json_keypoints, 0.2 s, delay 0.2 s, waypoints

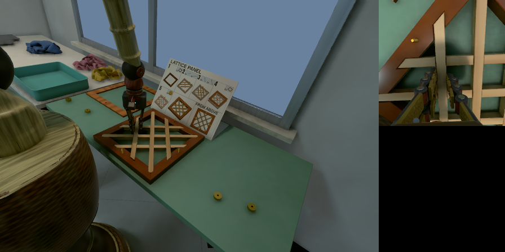R 433 -33 37, 0 0 -100, 63 -78 0, 17. Base. Camera -67 -546 567, 73 37 -57, 52 -85 12
{"arm": {"points": [432.6, -33.4, 157.0, 420.8, -18.7, 37.0, 444.4, -47.8, 37.0]}, "base": [0.0, 0.0, 0.000]}

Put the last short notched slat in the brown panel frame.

{"arm": {"points": [432.2, -32.8, 151.0, 423.1, -21.8, 31.0, 441.1, -44.0, 31.1]}, "base": [0.1, -1.0, 0.000]}
